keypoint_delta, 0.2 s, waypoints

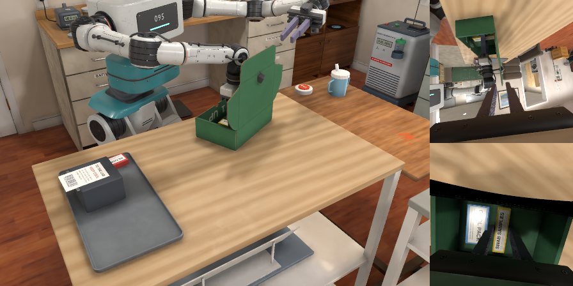R 64 678 1176, 0 100 0, -57 0 -82, 43. L 244 403 1296, -56 28 -78, 82 3 -57, 26. Base. Camera 695, -1 54 84, 100 1 0

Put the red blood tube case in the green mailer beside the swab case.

R500472500504501505496501495 L500500500
